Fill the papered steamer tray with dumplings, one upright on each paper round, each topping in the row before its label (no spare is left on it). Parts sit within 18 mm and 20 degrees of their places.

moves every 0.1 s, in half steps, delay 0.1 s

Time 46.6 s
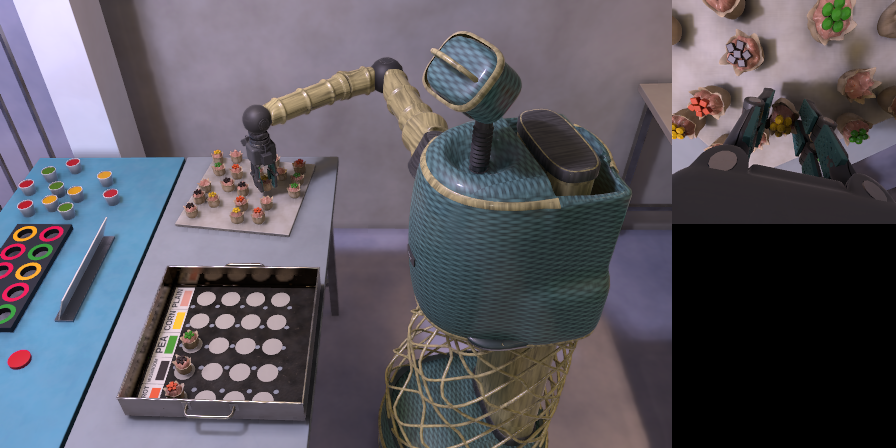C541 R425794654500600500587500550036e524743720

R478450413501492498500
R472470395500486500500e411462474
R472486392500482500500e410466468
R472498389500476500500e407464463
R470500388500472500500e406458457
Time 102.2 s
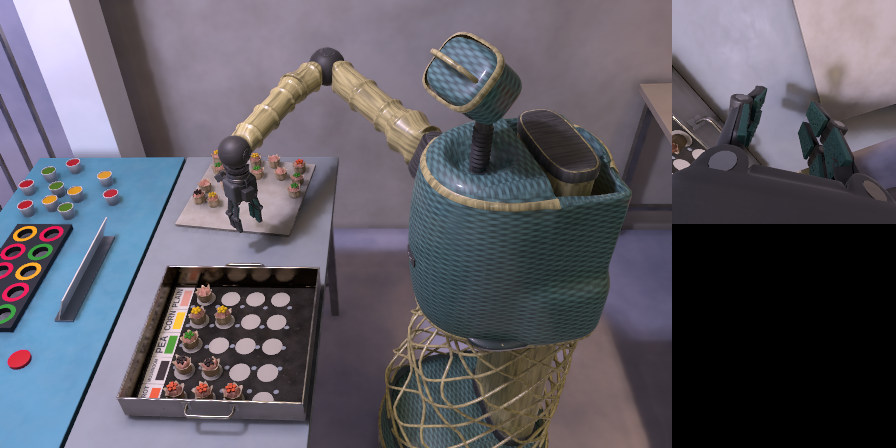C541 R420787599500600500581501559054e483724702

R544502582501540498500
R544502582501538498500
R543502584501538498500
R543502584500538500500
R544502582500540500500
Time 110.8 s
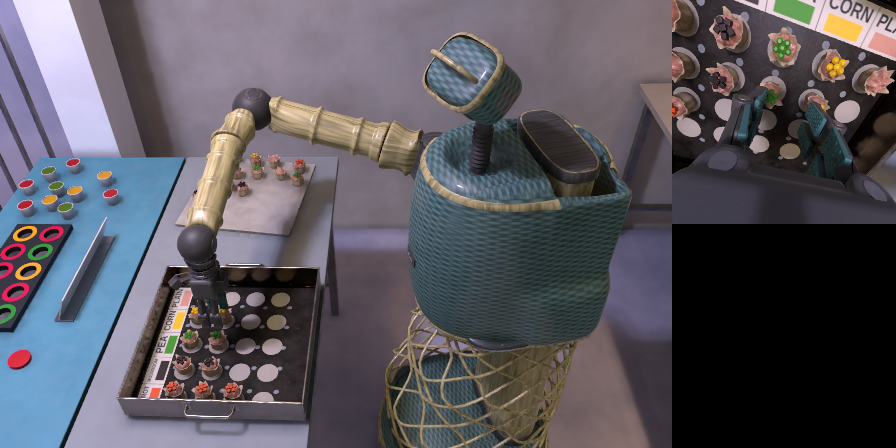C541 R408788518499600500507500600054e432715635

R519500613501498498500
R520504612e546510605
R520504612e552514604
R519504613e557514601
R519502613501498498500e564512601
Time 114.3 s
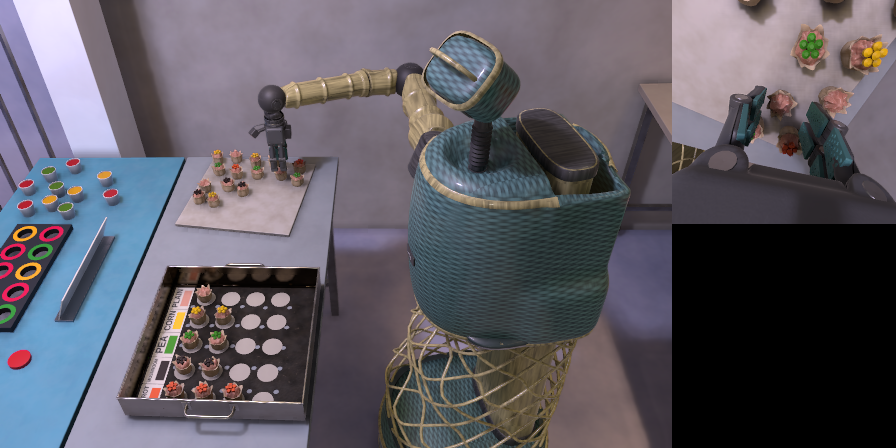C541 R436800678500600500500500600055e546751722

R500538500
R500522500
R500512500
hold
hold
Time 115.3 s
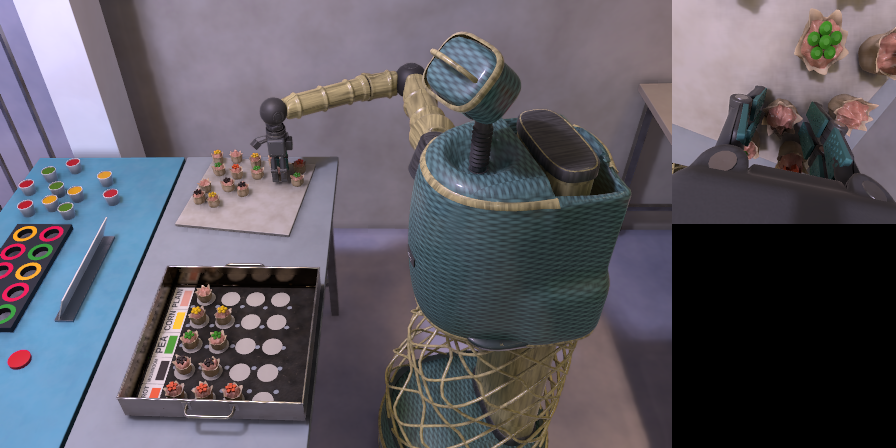C541 R436806678500600500500500600055e547751722

hold
hold
R500502497500500500497
hold
hold
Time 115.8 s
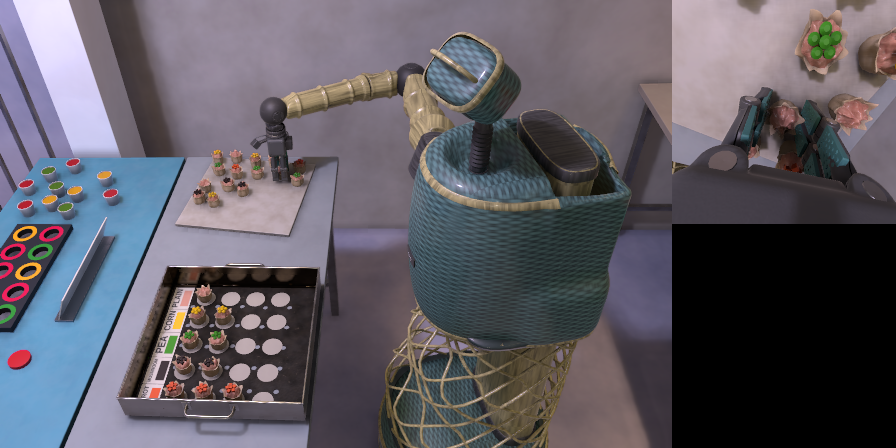C541 R436806678500600500500500600040e547751722

hold
R502502501500500500497
hold
hold
R500502497
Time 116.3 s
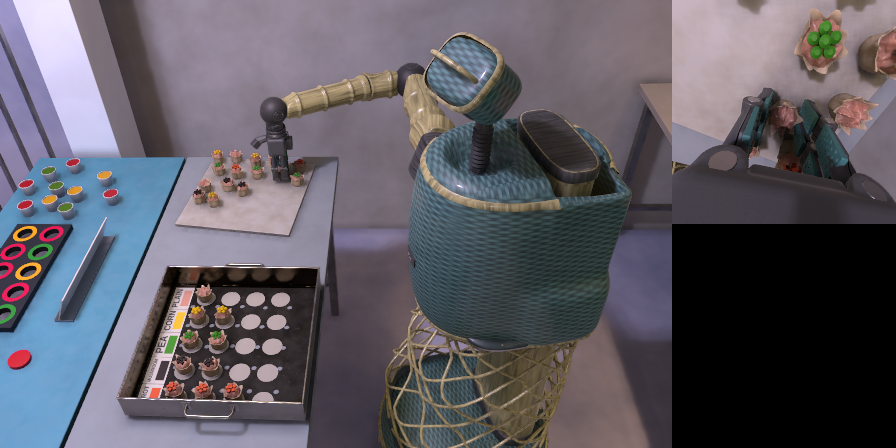C541 R436806678500600500500500600037e547751722

hold
hold
hold
R501478498
R500452497
R499428486
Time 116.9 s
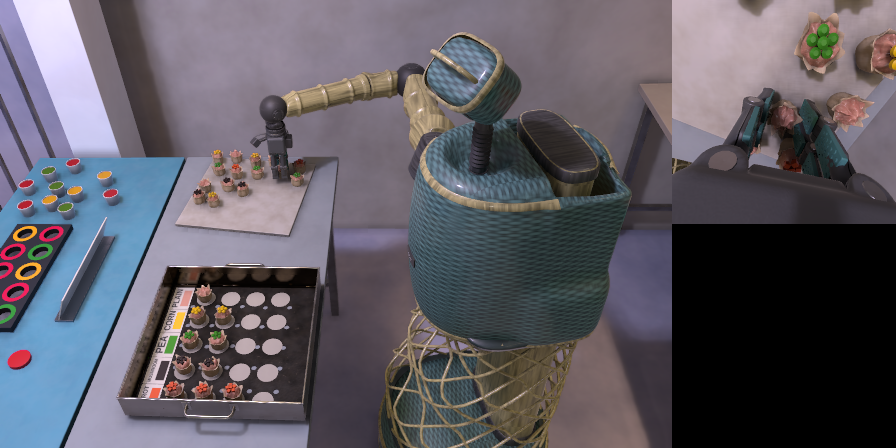C541 R436801678500600500500500600037e547752722

R495418468
R488426436
R483448406
R480470388501502498500
R480486386
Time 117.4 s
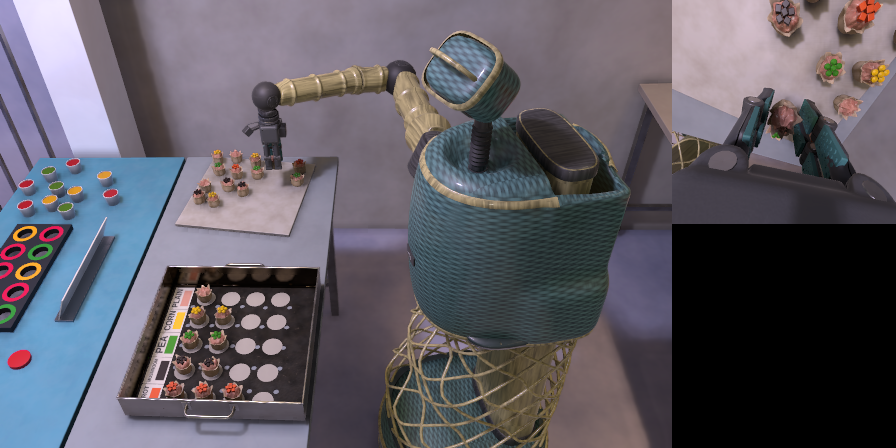C541 R432785660500600500500500600037e533746721

R479496383
R478500381500502500500
R477502386
R477502389497502500500
R477504391
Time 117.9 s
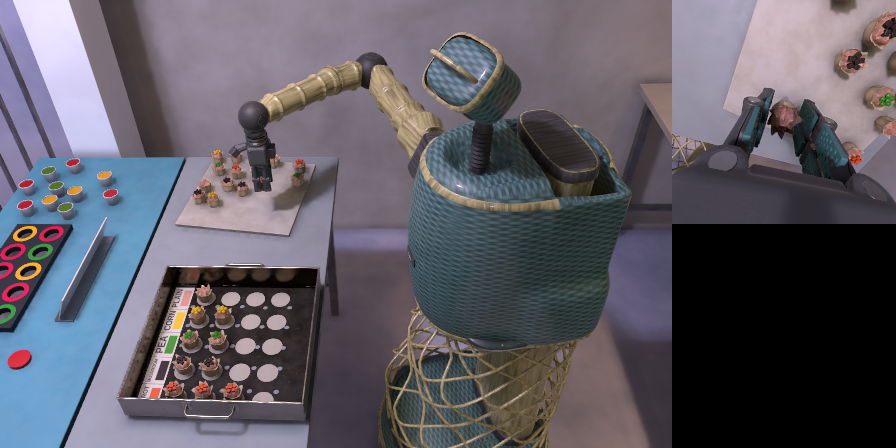C541 R425784626500600501502499600037e508736715

R476504390497504500500
R477502386e403466452
R478500384e404472447
R478502384497502500500
R476502387
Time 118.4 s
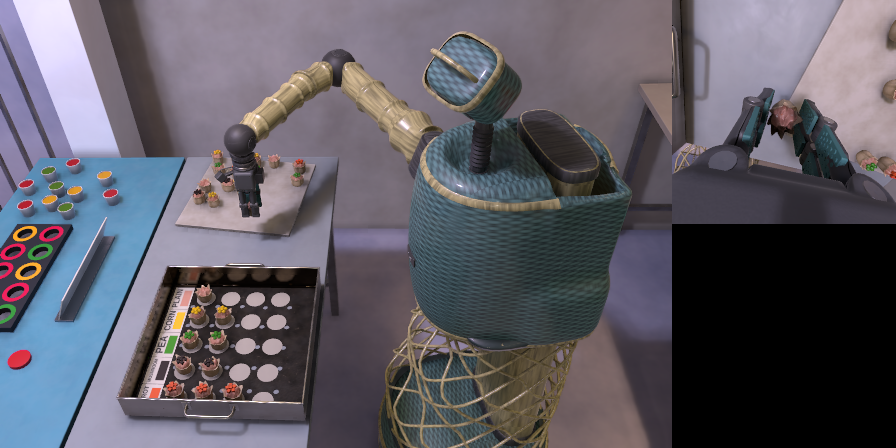C541 R420784599500600501504499600037e482726701

R476502387498502499500
R477502386500502500500
R478502384499502502500
R478500387e422484418
R478500387499502502500
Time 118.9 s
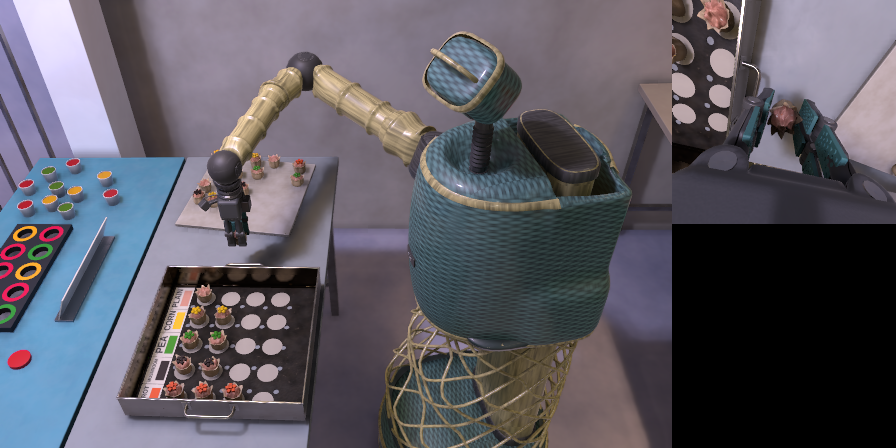C541 R414784569500600501506499600037e458718680

R477506389
R478528394
R482552408
R487576440e459532446
R491588470
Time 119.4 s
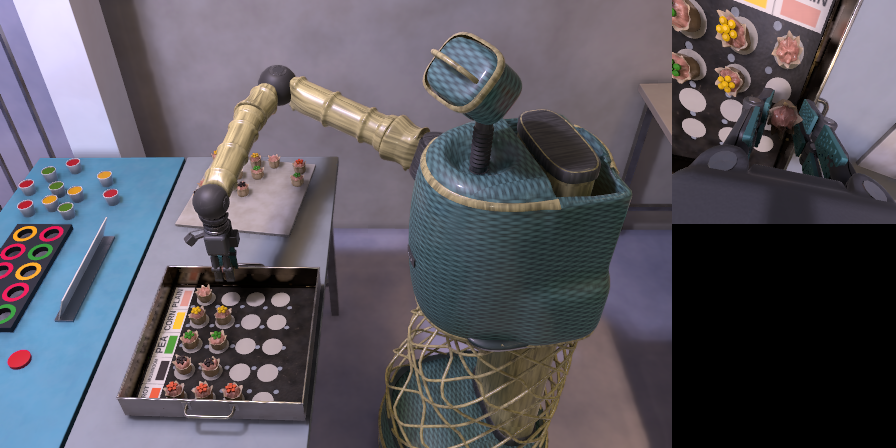C541 R408794544500600501507499600037e442719657

R496580492497500500500
R498560499
R500538500
R500524500
hold
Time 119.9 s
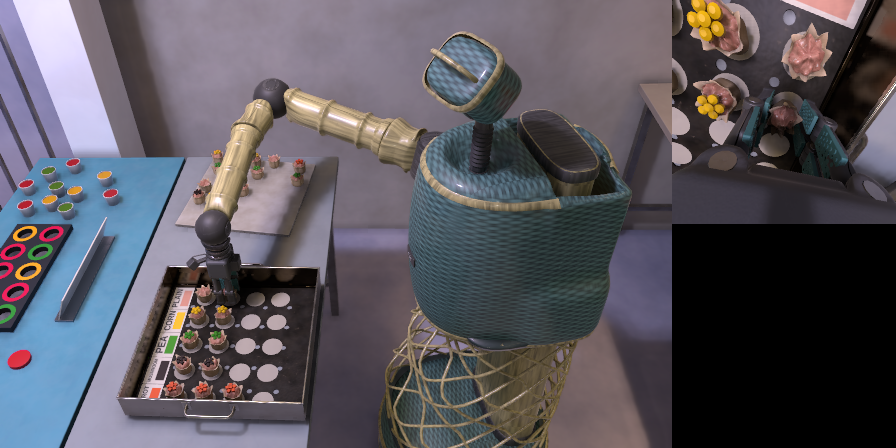C541 R408808542500600500507500600037e439725655

hold
hold
R500504500500500500511
hold
R500502500
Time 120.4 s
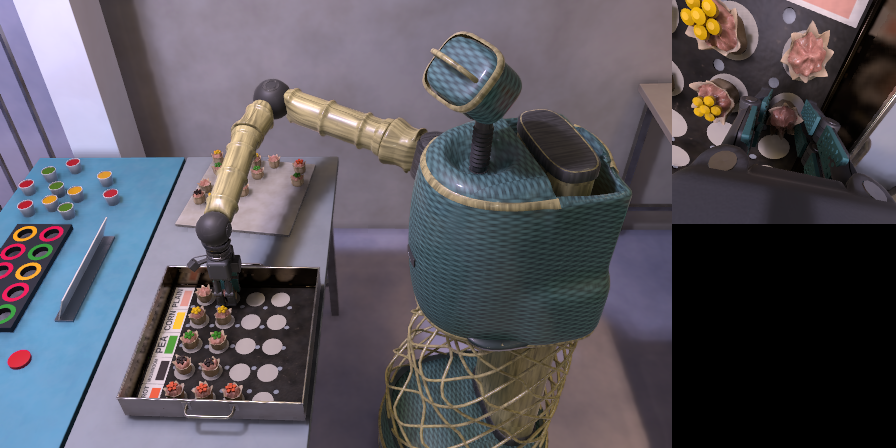C541 R408809542500600500507500600048e439725656

hold
R500496500
R501480498
R503456500
R503432505
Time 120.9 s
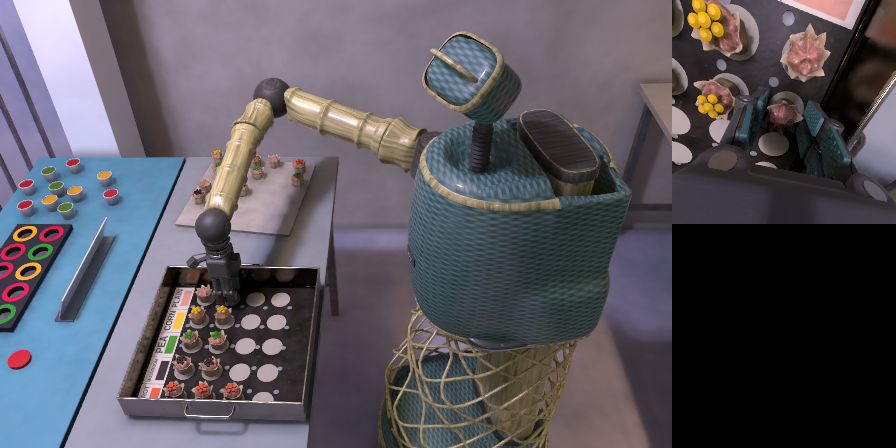C541 R408804543500600500507500600048e440723656

R506418518500502500500e519470524
R518430548500512500500
R525450577500524500506
R531476595501532498500
R533492602501534498500
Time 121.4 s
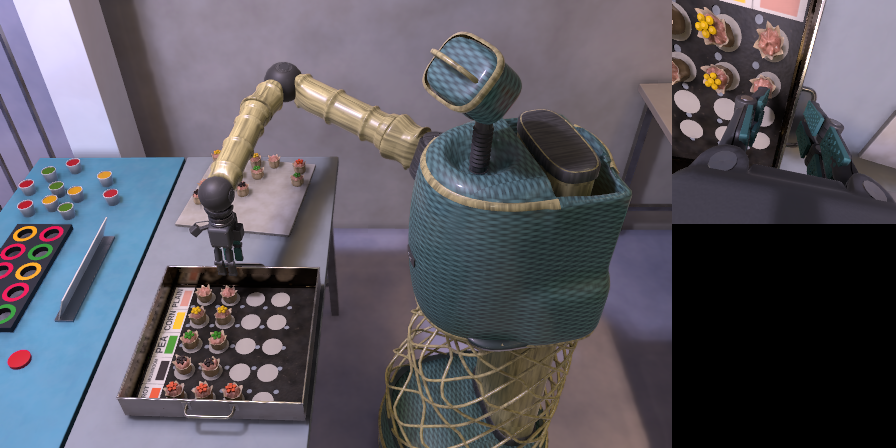C541 R413788557499600500522500598054e451717671

R535502603501534498500
R535502603500534500500e579522587
R535504603500534500500
R533504602501534498500
R533502602501534498500
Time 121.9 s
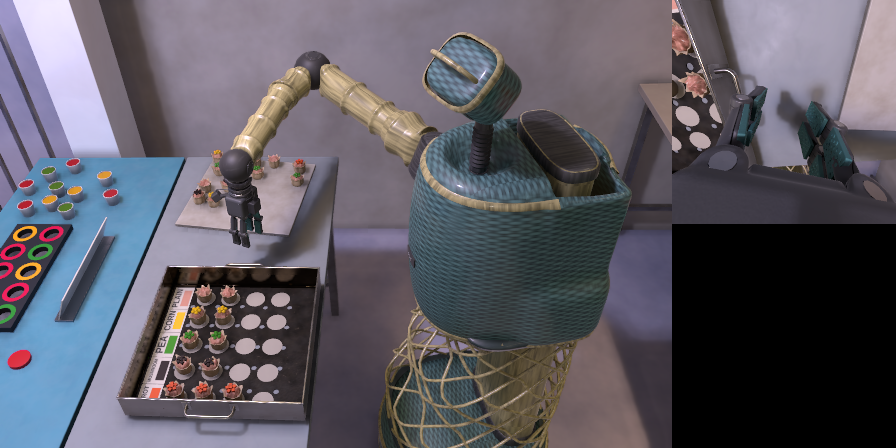C541 R422787585499600500551501586054e473722694

R535502603501534498500
R535502603501532498500
R535504603501532498500
R533504602501534498500
R533502602501534498500
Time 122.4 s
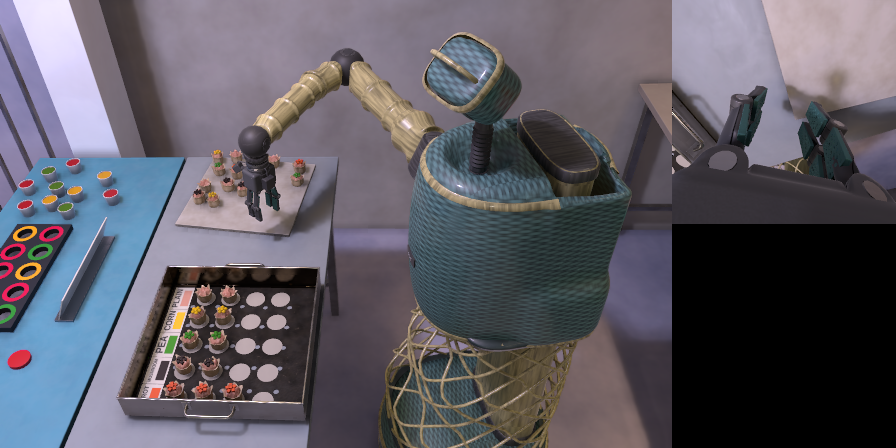C541 R432788615500600499577501564054e500732711

R533502602501534498500
R535502603501534498500
R535502603503534500500
R533502602503534500500
R533504602500534500500e600540517
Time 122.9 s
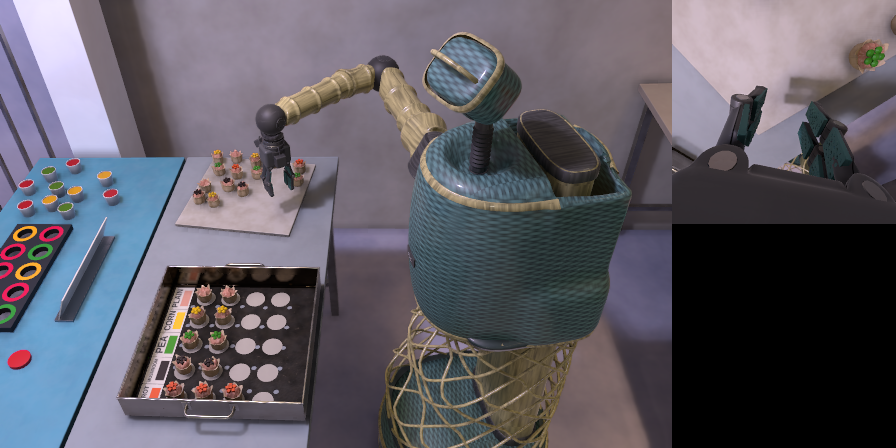C541 R441787642500600500593500537054e528745721

R533506602500534500500e599540511
R535510603501534498500
R531516598503532500500
R523526576503524500500
R515530548503514500500
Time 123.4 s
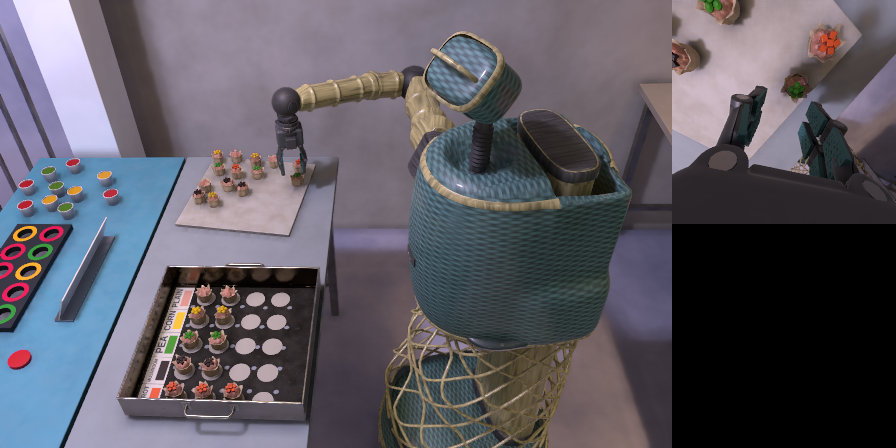C541 R449791665500600500599500513054e552755722

R506522521
hold
R500500497500500500500
hold
hold
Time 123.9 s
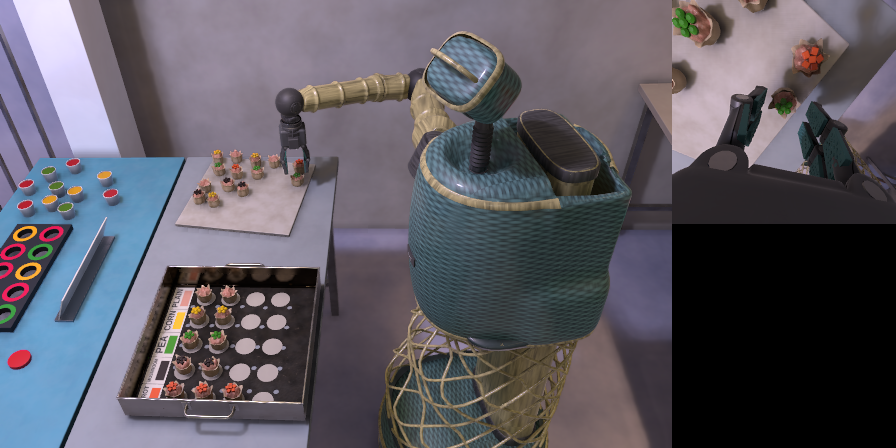C541 R450793668500600500599500510054e555756722

hold
hold
R500502497
hold
hold
hold
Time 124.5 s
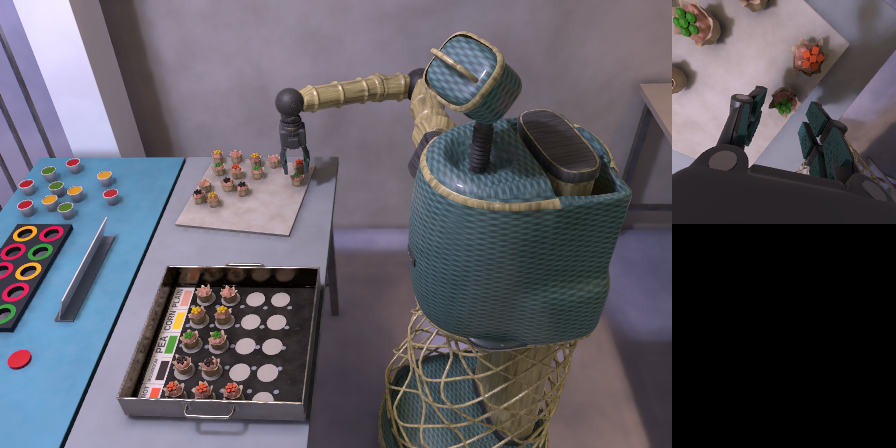C541 R450793668500600500599500510054e555756722

R501530498
R501556498
R501560498
R500546500
R501528498
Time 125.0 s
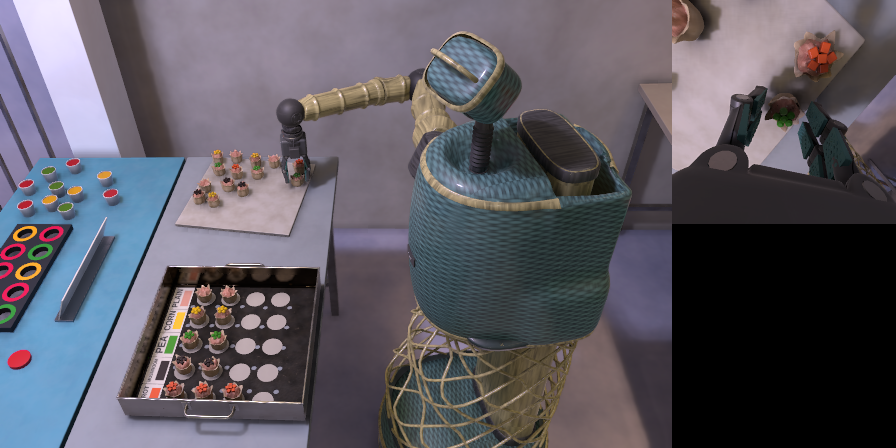C541 R450804668500600500599500510054e556757722

R501514498
hold
R500502500
R500502500500500500490
hold
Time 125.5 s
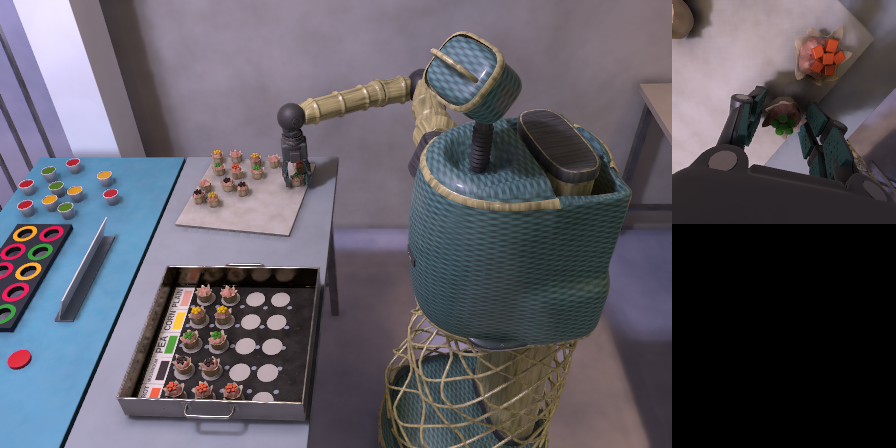C541 R450806668500600500599500510051e557757722

hold
hold
R501500498500500500497
hold
R500502497500500500496
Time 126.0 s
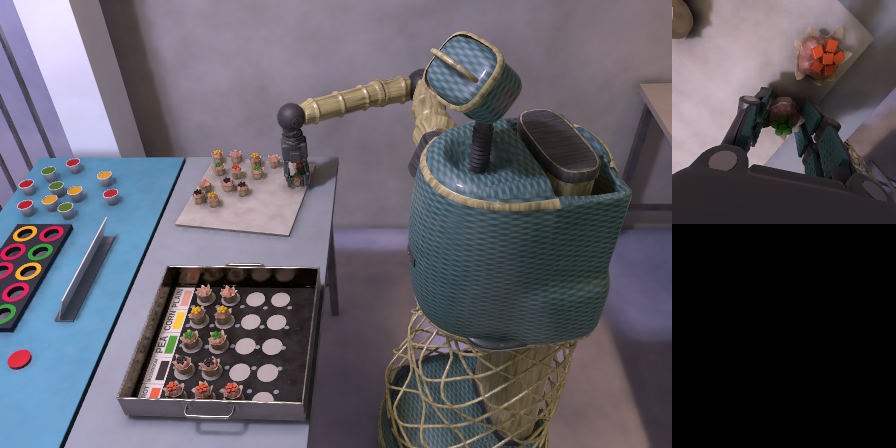C541 R450806668500600500599500510042e557757722

hold
hold
R500502500
hold
hold
R501478498
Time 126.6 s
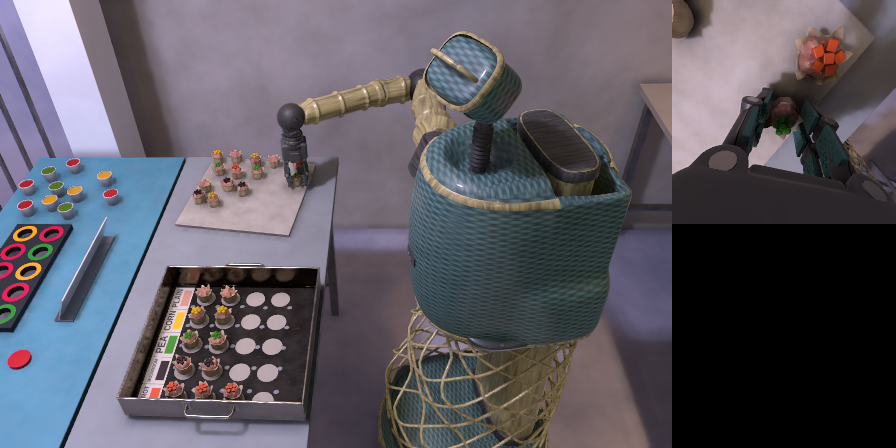C541 R450806668500600500599500510039e557757722

R501452498
R499430489502498501500
R497422472500496500500
R491428441500490500500
R487448415501486498500
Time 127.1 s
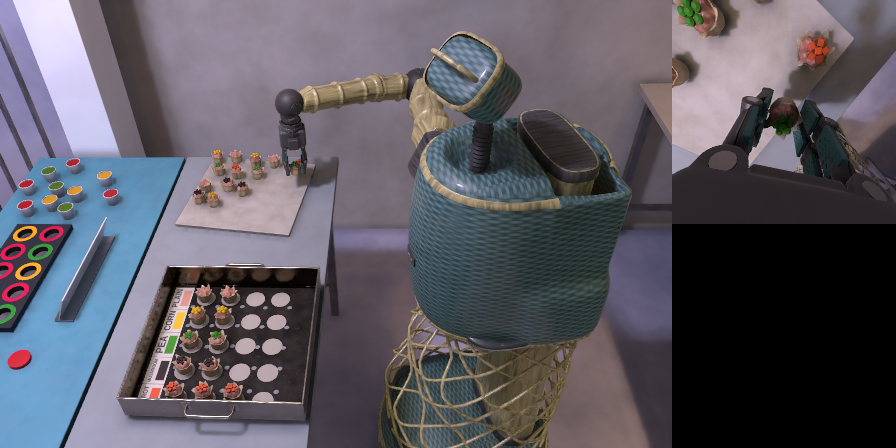C541 R449789662499600500599501514039e550755722

R484470396501480498500
R483486391500478500500
R483496391500476500500
R483502388498474499500
R483502388498472499500
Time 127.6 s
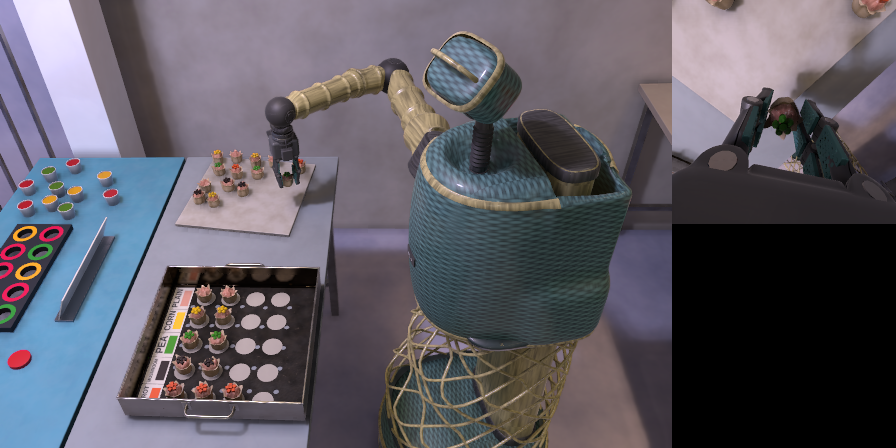C541 R444784634500600501594500534039e525743720

R483502388498470499500
R483502388497470500500
R482502390499468502500e392456456
R483502388499466502500e391460450
R483504388498466499500
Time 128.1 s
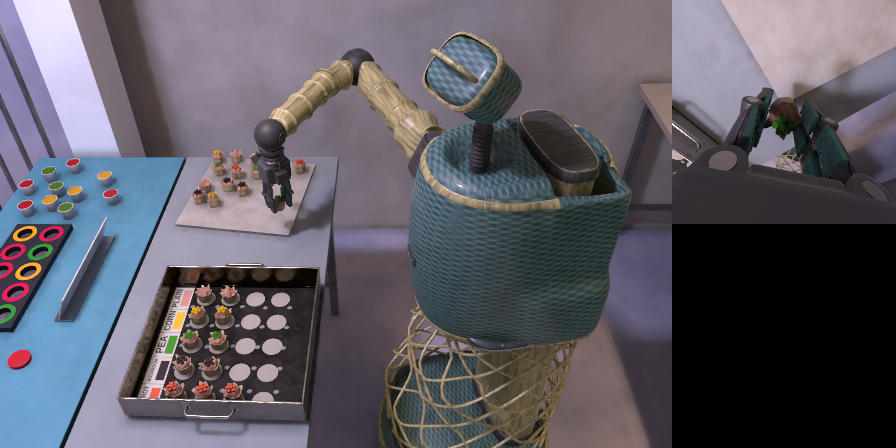C541 R440784604500600501580500559039e496730710

R482502390498468499500
R482502390499466502500
R483502388499466502500
R483502388497466500500e405470417
R482502390497466500500e410478414
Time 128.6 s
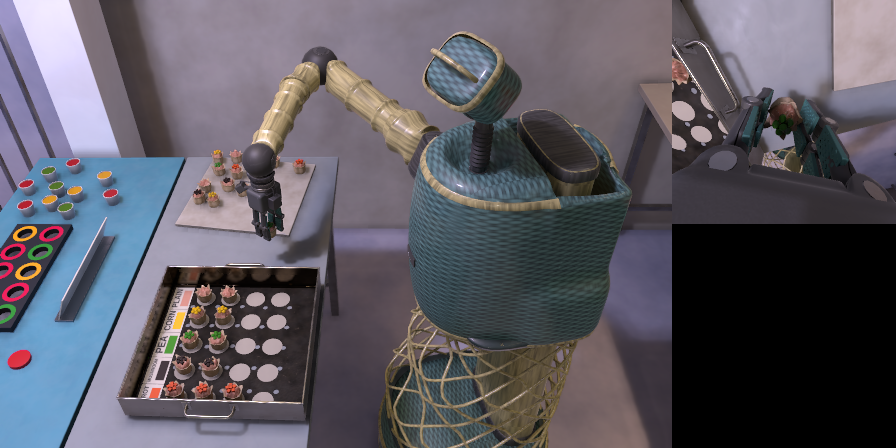C541 R434784572500600501556499583039e468719689

R482504390500466500500e411480407
R482502390499468502500e417480402
R483504388497470500500e426482404
R483502388497470500500e431486400
R482500390499472502500e435488396
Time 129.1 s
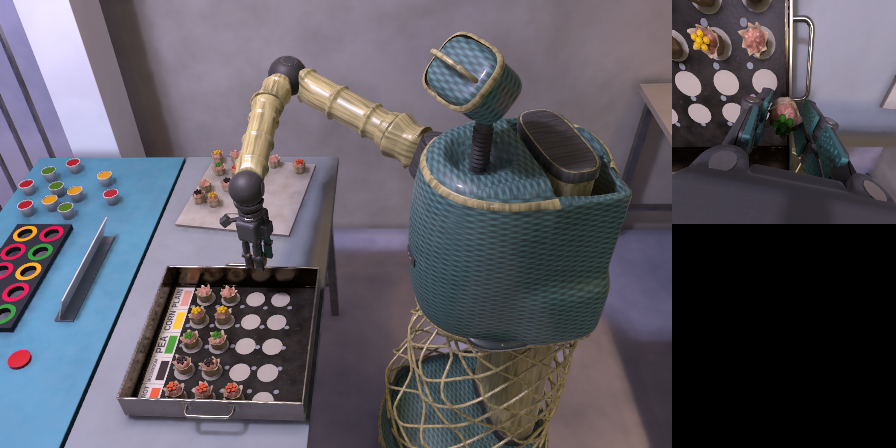C541 R430784546500600500533499595039e447714663

R482502390499474502500e442488396
R482504390499476502500e448492396
R482508390500478500500e451502396
R480514391500480500500
R482532398497486500500
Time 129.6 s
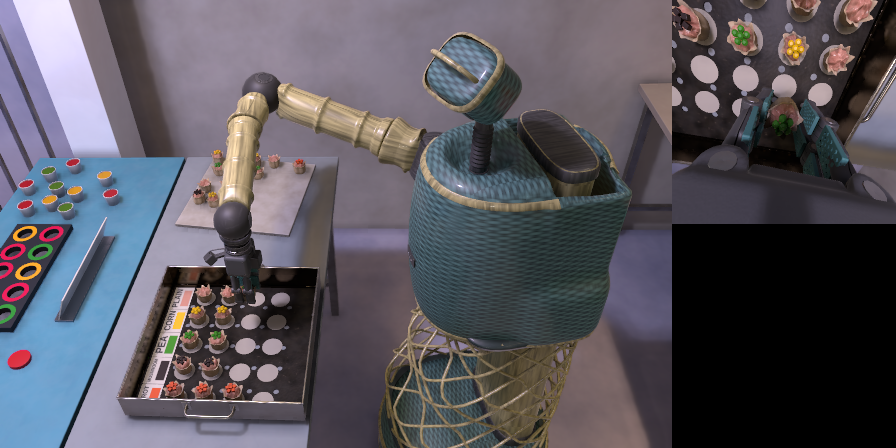C541 R425786514500600501510499599039e433712635

R484552409497490500500
R488574439
R492584468
R496576489
R497560497e494532495
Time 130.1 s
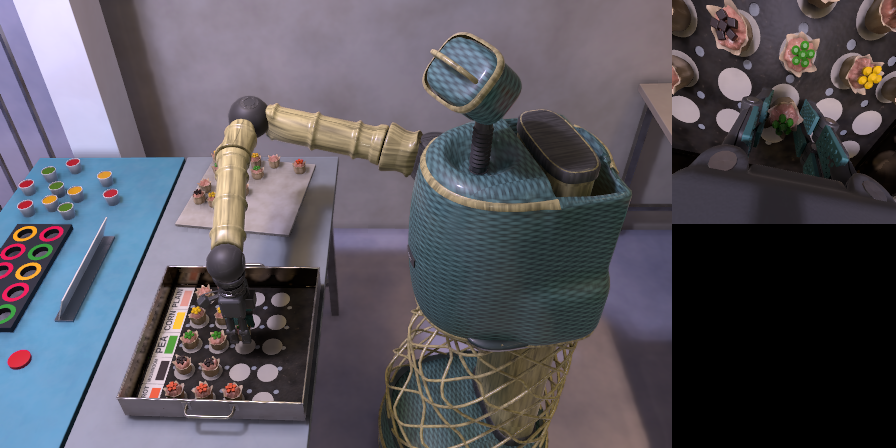C541 R423803502501600501507499600039e427720619

R498538499e496526502
R500524500
hold
R502506501
hold
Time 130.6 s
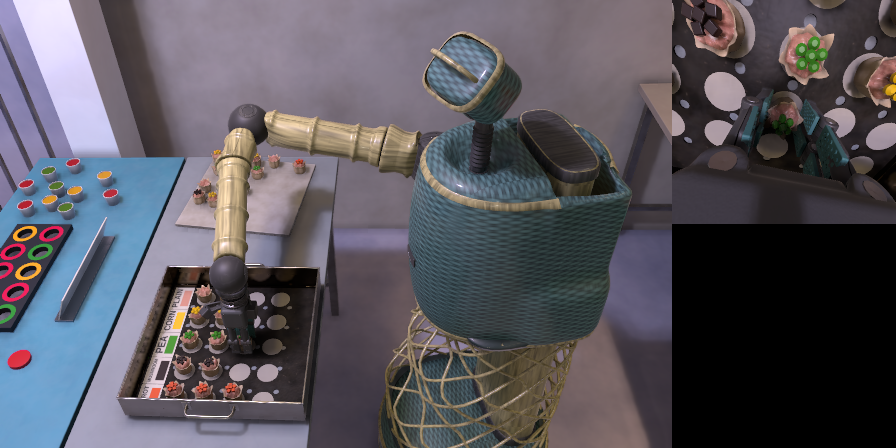C541 R423808502500600500507500600039e426724619

hold
hold
hold
R500502500500500500513
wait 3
R500490500
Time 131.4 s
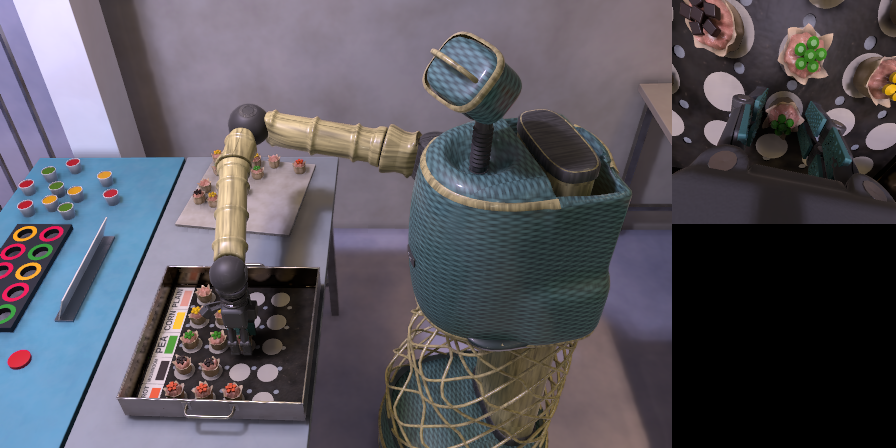C541 R423808502500600500507500600052e426724619

R500468500
R500442503
R500422510
R496422533
R491438568
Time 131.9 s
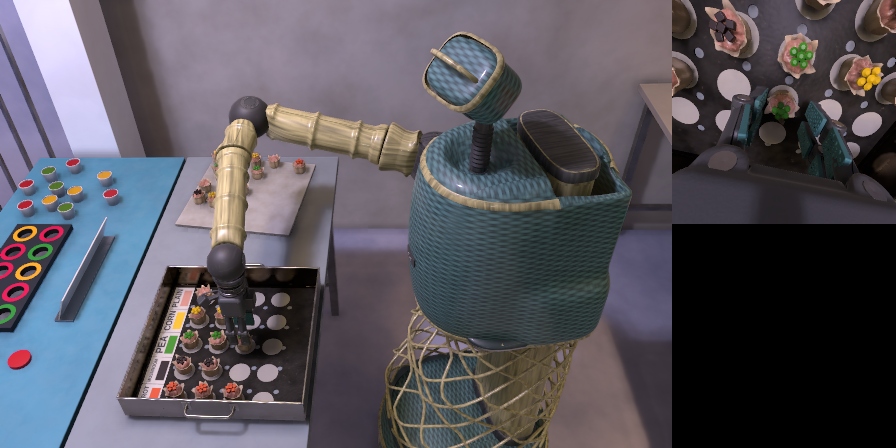C541 R422793505500600500507500600052e429715624

R487464595500502500503e531490592
R484484605e534506600
R483498607500504500500
R485502607
R487502608503504500500
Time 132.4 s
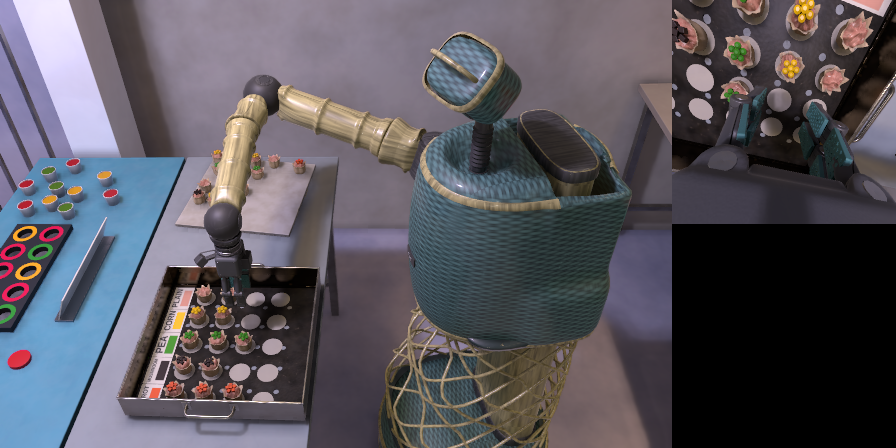C541 R418788533500600499509501600055e439715651

R484502608503506500500
R483502607501508498500e555516594
R484502608500508500500e557520585
R487502608502508501500e561516583
R485502607502508501500e562516576
